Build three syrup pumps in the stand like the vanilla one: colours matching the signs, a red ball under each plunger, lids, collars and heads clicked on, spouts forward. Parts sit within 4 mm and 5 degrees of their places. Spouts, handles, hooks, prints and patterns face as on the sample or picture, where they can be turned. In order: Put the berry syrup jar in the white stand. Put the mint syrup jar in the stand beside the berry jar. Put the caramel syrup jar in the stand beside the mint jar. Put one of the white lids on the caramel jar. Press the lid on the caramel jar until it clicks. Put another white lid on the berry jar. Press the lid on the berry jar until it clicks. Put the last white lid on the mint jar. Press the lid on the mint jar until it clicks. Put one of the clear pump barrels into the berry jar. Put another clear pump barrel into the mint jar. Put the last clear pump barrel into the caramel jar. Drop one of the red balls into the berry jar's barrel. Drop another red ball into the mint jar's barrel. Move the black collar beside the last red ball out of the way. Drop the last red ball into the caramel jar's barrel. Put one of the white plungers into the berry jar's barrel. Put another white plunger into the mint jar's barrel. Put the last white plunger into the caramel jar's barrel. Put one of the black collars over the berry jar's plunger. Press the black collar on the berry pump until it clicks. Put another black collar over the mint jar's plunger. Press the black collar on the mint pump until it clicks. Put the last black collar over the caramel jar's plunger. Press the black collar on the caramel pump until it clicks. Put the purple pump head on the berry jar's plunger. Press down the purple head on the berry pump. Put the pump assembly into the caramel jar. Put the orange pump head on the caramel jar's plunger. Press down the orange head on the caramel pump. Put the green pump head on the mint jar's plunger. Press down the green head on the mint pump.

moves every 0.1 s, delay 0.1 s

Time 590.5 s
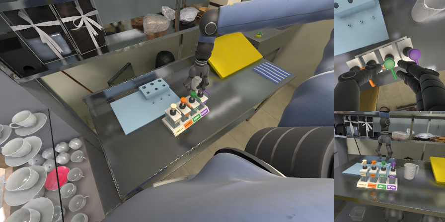C554 R540639400500600500597500524039t500469676i515530678m485530678e638521367 E476553

R500499498
R500500498t500505500i500496500m500495500
Rt500505500i500496500m500495500
R499500499t500505500i500496500m500495500
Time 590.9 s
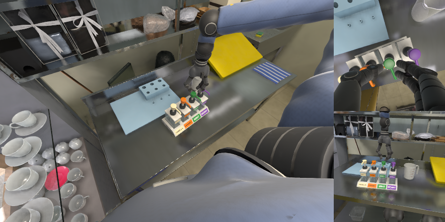C554 R541639399500600500597500524030t500474676i515526678m485525678e638521367 E476553

R499500499t500505500i500496500m500495500
R499501498t500505500i500496500m500495500
Rt500505500i500496500m500495500
R499500498t500505500i500496500m500495500
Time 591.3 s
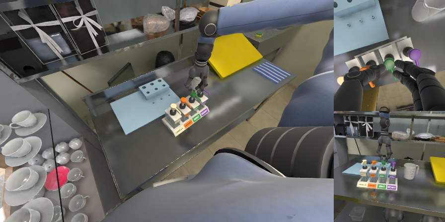C554 R540640399500600500597500524018t500480676i515522678m485519678e638521368 E476553

R499500499t500505500i500496500m500495500
Rt500505500i500496500m500495500
R499500499t500505500i500496500m500495500
R499500498t500505500i500496500m500495500
